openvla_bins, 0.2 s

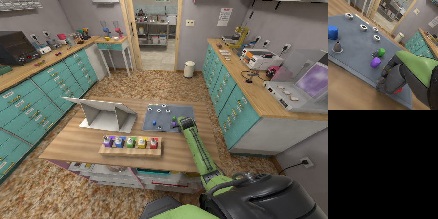R 114 141 813, 0 70 72, 6 -71 70, 16, tips 15 25 125, 15 69 125, 7 43 74, -10 40 66. Base. Head -17 46. Camera 710, 0 -70 -72

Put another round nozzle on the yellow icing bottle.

128 129 129 128 126 127 43 128 128 128 128 128 128 128 128 128 128 128 128 128 128 128 128 128
